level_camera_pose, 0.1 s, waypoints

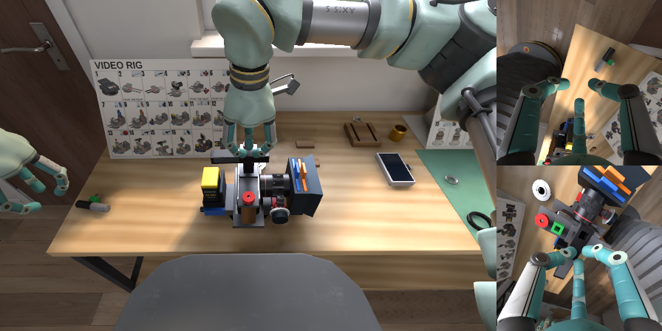R 2 332 332, 0 100 0, 1 0 -100, 12, tips 0 -14 147, 14 6 146, -12 6 146. L -401 376 252, 0 100 0, -77 0 64, 34, tips 0 24 146, 21 -13 146, -22 -12 146. Base. Head -1 49. Camera 567, 0 76 66, 100 0 0
R501583333500600500501500400012t500500500i500500500m500500500 L400594313500600500423500564034t500500500i500500500m500500500 B500500500 E500500

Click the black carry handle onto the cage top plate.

R501583333500600499501499400012i499500500m500501501 L400594313500600500423500564033t500499500i499500499m501501500 E501500
